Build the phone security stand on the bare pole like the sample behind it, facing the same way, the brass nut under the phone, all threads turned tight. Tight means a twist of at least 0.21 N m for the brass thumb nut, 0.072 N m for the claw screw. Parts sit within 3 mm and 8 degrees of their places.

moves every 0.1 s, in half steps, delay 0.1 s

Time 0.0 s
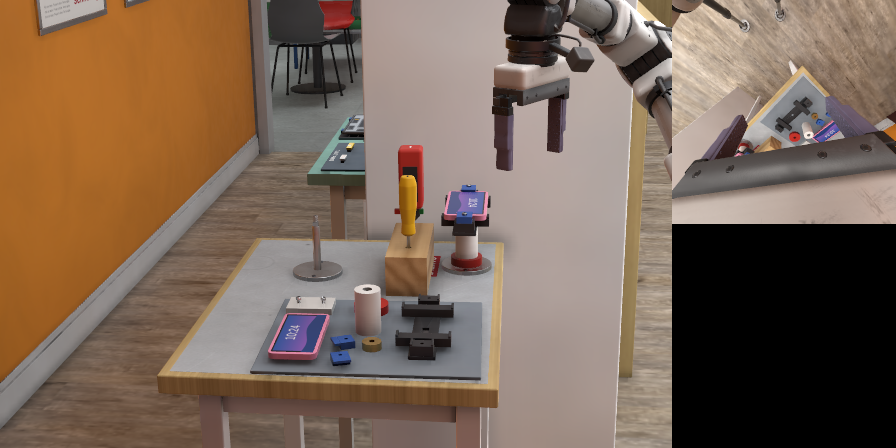C518 R565586594500600500432500427110e620562655

hold
R500494500
R500480500e500482500
R500464500e500464500
R500454500e500454500
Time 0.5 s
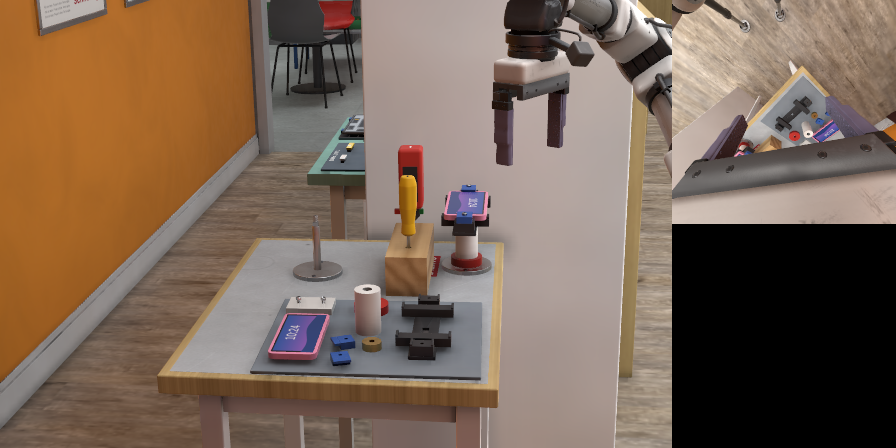C518 R565582594500600500432500427110e620559655

R500456500e500456500
R500464500e501460502
R500480500e501476502
hold
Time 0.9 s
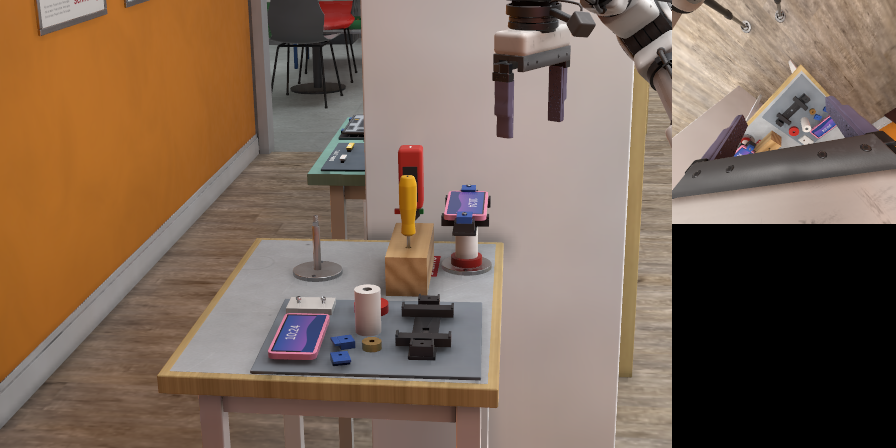C518 R565575594500600500432500427110e620551655

hold
hold
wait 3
B500502498
B499505496
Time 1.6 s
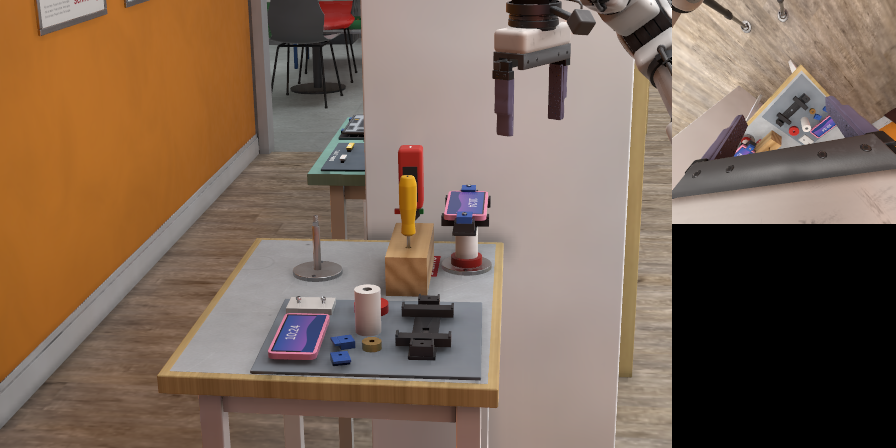C518 R565575594500600500432500427110e620551655

B499507495
B499509494
B499511492
B498513489
